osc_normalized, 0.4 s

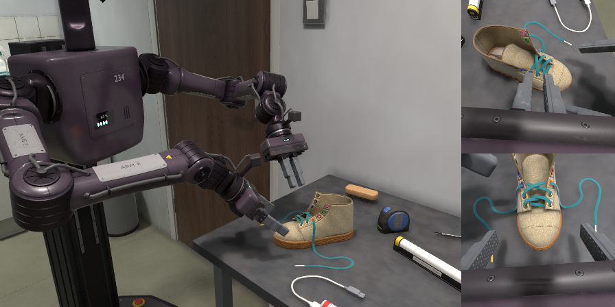R 560 80 72, 57 48 -67, 65 -76 0, 110. L 580 162 138, 52 -38 -77, -58 -81 0, 14. Base. Camera 888 -676 547, -48 81 -35, 87 50 -3

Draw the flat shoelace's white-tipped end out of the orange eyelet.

[0.038, 0.028, -0.043, 0.000, 0.000, 0.000, -1.00, 0.019, -0.010, -0.019, 0.000, 0.000, 0.000, 0.75, 0.000, 0.000, 0.000]
